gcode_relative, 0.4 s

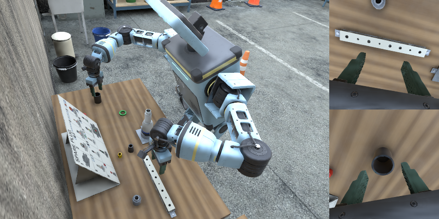R 519 -341 86, -1 0 -100, -73 -69 1, 62. L 412 336 171, 1 0 -100, 0 -100 0, 67. Base. Camera 669 788 954, -37 -64 -67, -90 43 8

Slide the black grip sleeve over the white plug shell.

T1 G91 G1 X1.0 Y-0.8 Z-5.8 A0.0 B-0.4 C0.6 S62.4
